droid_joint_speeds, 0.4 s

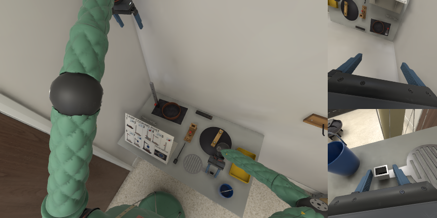R joints 73 61 -113 105 -65 84 -129, 475 -356 23, -75 20 -63, 26 97 0, 57. L joints 141 -15 147 55 40 89 153, 950 211 812, 15 -12 -98, 19 98 -9, 110. Torso joints 783. Base. Camera 292 -180 1222, 46 22 -86, 25 -96 -11

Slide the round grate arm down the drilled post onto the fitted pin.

[0.00, 0.00, 0.00, 0.00, 0.00, 0.00, 0.00, 0.84, 0.00, 0.00, 0.00, 0.00, 0.00, 0.00, 0.00, 0.00, 0.000, 0.000, 0.000, 0.000]
